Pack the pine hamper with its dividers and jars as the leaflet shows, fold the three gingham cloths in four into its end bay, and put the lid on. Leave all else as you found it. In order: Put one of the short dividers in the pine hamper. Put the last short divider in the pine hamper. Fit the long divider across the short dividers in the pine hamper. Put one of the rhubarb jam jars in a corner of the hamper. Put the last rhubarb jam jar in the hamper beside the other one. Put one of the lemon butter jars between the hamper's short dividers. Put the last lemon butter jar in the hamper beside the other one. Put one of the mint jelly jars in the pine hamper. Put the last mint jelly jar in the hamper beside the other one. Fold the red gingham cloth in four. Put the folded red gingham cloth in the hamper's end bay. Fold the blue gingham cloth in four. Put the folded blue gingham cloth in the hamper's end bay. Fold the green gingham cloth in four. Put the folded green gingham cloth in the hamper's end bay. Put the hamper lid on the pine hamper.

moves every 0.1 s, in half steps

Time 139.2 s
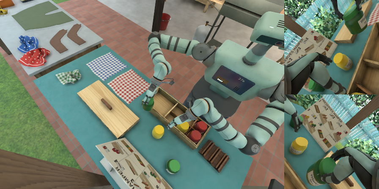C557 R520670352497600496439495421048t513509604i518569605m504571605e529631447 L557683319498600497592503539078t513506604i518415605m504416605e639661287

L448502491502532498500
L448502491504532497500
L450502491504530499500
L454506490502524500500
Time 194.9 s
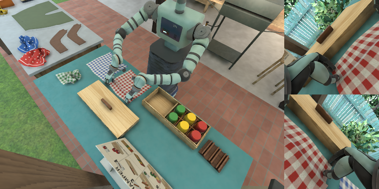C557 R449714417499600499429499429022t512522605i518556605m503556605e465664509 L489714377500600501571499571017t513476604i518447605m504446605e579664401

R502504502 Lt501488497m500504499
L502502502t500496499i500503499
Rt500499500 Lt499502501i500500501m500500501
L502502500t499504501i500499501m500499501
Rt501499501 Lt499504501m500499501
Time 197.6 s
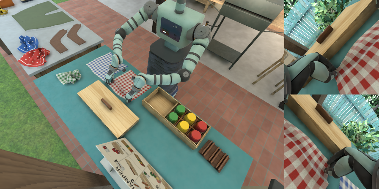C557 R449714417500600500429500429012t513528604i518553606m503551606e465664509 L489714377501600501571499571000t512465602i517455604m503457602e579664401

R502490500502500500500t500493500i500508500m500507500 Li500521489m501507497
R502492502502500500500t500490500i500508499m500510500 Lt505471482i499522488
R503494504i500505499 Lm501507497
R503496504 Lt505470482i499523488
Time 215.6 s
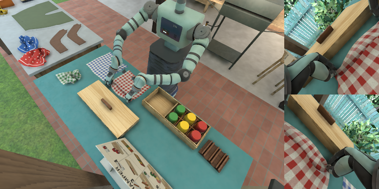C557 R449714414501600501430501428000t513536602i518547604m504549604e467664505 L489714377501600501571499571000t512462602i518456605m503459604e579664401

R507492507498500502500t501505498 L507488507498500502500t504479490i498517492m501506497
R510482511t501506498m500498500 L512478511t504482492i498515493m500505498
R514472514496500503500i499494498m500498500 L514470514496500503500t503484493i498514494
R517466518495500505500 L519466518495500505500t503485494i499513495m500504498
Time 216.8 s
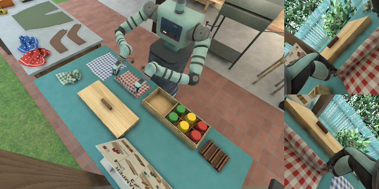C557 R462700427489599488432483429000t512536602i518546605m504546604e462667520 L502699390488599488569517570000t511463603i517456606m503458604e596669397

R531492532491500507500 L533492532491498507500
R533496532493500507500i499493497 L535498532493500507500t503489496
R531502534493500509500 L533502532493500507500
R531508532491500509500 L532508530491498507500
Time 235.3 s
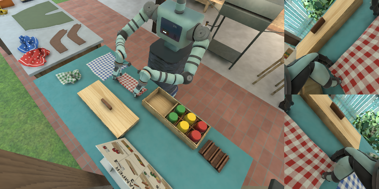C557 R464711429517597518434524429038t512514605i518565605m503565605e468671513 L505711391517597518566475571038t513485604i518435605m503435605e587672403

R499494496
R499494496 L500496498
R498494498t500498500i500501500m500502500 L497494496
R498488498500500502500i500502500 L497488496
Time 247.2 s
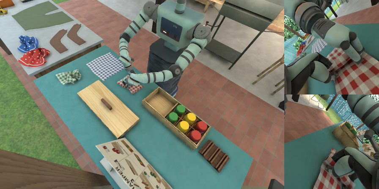C557 R497714424500600501569501428002t514535603i518548604m503549604e473675510 L483714410501600500570499428003t514466603i517453604m503449604e567666411

R502488502500498500500m500498500 L502486500
R502478502i500494498 L502478502500498502500
R502470502498498500500 L505470503i500505498
R504466501m500498499 L506466501
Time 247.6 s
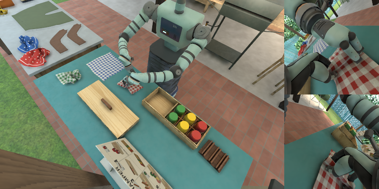C557 R497711424500600500570500429001t514535603i518548604m503549604e471674510 L483710410500600500571500429002t513466602i517453604m503450604e568666410

R506462501 L508462501m500502500
R508458501500498500500 L510458499500498500500
R508456499 L510456499t501494498
R508454499 L510454499
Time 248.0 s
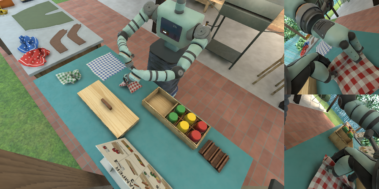C557 R498702423499600500571500430001t514534603i518548604m503548604e469670509 L484702410500600499571500430001t513466602i518453604m503451604e570664406

R510452499 L512452498m500502499
R510452499500498500500 L512452498502498500500
R510454499t500507498 L510454499
R508458499 L510458499
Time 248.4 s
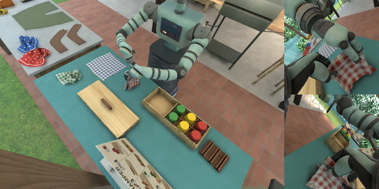C557 R500692423499600500572500430001t514534603i518548604m503548604e466665506 L486692409500600500572500430001t514465602i518453604m503451604e572661403

R506468501 L508468499
R504478501i499494498 L506478499
R504488501500498498500
Rm500498499
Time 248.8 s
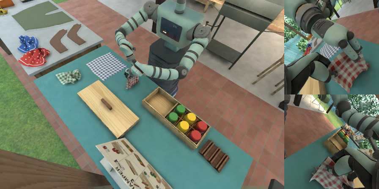C557 R500687423500600500572500431001t513535603i518548604m503548604e465662505 L487687409500600500572500430001t514465602i518453604m503451604e573659401

hold
hold
hold
hold
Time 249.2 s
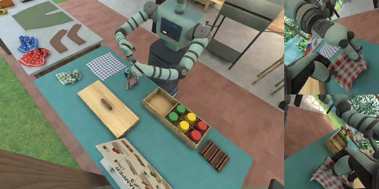C557 R501688423500600500572500431001t513535603i517548605m503548604e465662505 L487687409500600500572500430001t514465602i518453604m503451604e573659401

hold
hold
hold
hold
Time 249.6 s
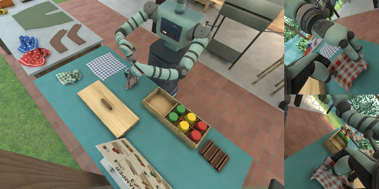C557 R501688423500600500572500431001t513535603i517548605m503548604e465662505 L487687409500600500572500430001t514465602i518453604m503451604e573659401

hold
hold
hold
hold
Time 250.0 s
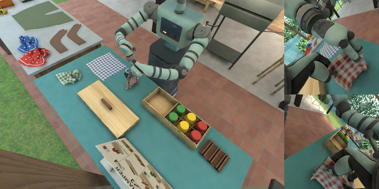C557 R501688423500600500572500431001t513535603i517548605m503548604e465662505 L487687409500600500572500430001t514465602i518453604m503451604e573659401

B500502500
B500509500
R502496500 B500521500
B500535500
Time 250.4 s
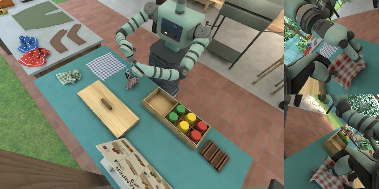C557 R503687421501600499572499431001t513535603i517548605m503548604e469662502 L489687407501600500572499430001t514465602i518453604m503451604e576659398

L511496492 B500546500
B500554500
B501559499
B501560499
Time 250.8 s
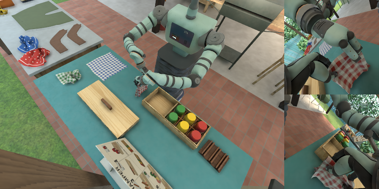C557 R521687404500600500572500431001t513535603i517548605m503548604e485662487 L508687390500600500572500430001t514465602i518453604m503451604e592659383

B500559500
B500554500
B500546500
B500535500
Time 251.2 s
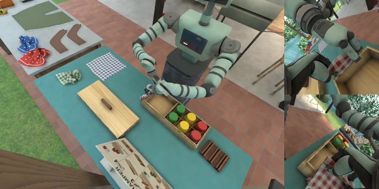C557 R538687388500600500572500431001t513535603i517548605m503548604e502662471 L525687374500600501572501430001t514465602i518453604m503451604e609659367

R497498506500500500500 B500523500
hold
hold
R495496507
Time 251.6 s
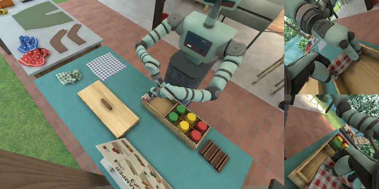C557 R542688384500600500572500431001t513535603i517548605m503548604e507662467 L529687370500600500572500430001t514465602i518453604m503451604e613658363

hold
hold
hold
hold
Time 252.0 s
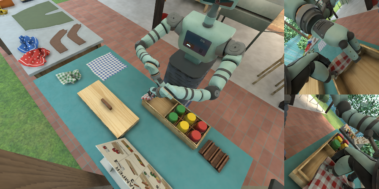C557 R542687384500600500572500431001t513535603i517548605m503548604e507662467 L529687370500600500572500430001t514465602i518453604m503451604e614659363

hold
hold
R504500499 L504500501
R510502497 L512502496
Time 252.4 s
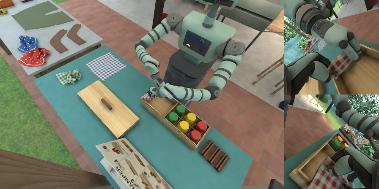C557 R542688384500600500572500431001t513535603i517548605m503548604e507662467 L529688370500600500572500430001t514465602i518453604m503451604e614659363

R517506494 L517506494
R523510491 L523512491
R525514491 L525514489
R527514488 L525514489
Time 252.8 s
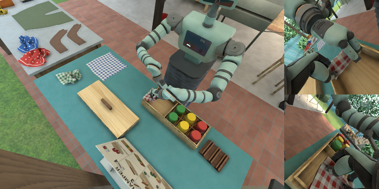C557 R546690382500600500572500431001t513535603i517548605m503548604e509663465 L533690368500600500572500430001t514465602i518453604m503451604e618661362

R525514489 L525516489
R525516489 L525516489
R523518489 L523518489
R518520487 L518520487
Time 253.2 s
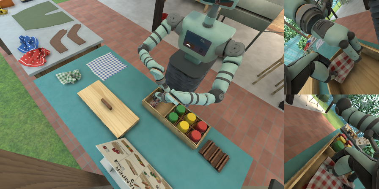C557 R551695379500600500572500431001t513535603i517548605m503548604e513666462 L538695365500600500572500430001t514465602i518453604m503451604e623664361

R516520488 L516522488
R516522488 L516522488
R515522488 L516524488
R515524488 L515524488
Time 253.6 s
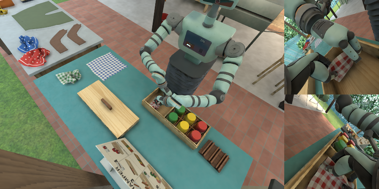C557 R554700376500600501572500431001t513535603i517548605m503548604e517668459 L541700362500600500572500430001t514465602i518453604m503451604e626667361

R513524490 L513524490
R511526492 L511524492
R511526494 L511524492
R511522494 L509522495
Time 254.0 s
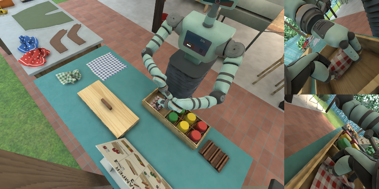C557 R557707374500600500572500431000t513535603i517548605m503548604e520671458 L544706360500600500572500430001t514465602i518453604m503451604e628669362

R507516495t501507497 L508516497
R506508497 L506510497
R502502500
Lt500494498
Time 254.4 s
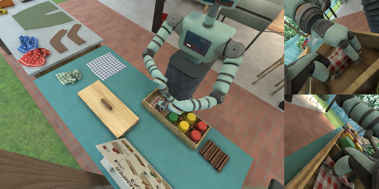C557 R558710372500600500572500431000t513535603i517548604m503548604e522672457 L545710359500600500572500430001t514466602i518453604m503451604e629670363

Rm500498500
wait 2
Ri500494498
hold
Rt500502499i500498499m500501500 Lt500499500i500501500m500499500
Rt500492501i500507501m500508501 Lt499508501i500493501m500493501
R502496502t499484502i500513501m500513501 L502496500t499516502i500487501m500489501
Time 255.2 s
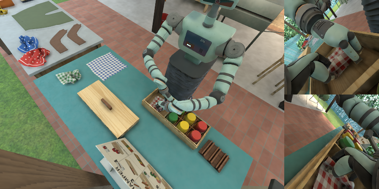C557 R558710372500600500572500431008t513531603i518550605m503552605e522672457 L545710359500600500572500430009t513470603i518450605m503447605e629670362

R504494499t500484502i500513501m500512501 L504496499t499516502i500487501m500490501
R504492499 L504494499498498500500t500511501
R504492499498502500500t500499500i500499500m500499500 L504492499t500501500i500499500m500501500
R504486499t500497500i500503500m500502500 L504486499t500504500i500496500m500497500
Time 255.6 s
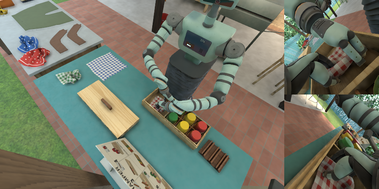C557 R559709372500600500571500430028t513519605i518559605m503560606e522671457 L546709358500600500572500431029t513481605i518440605m503440605e630670362

R502480502t500495500i500505500m500505500 L504478501t500505500i500495500m500495500
R502472502 L502472502
R504466499 L502468500
R504464499 L504464499
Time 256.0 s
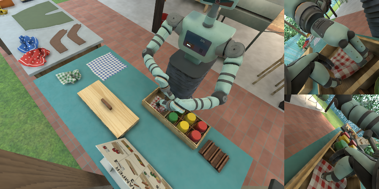C557 R559703371500600499571500430039t513514605i518565606m503565606e521669456 L546703357500600499572500431039t512486605i518435605m503435606e630668360

R502464500 L504464501t500501500i500499500m500499500
R500460502t500494500i500506500m500505500 L500460502t500507500i500494500m500494500
R501452504t500493500i500507500m500507500 L498452502i500493500m500493500
R499446506 L499446504i500495500
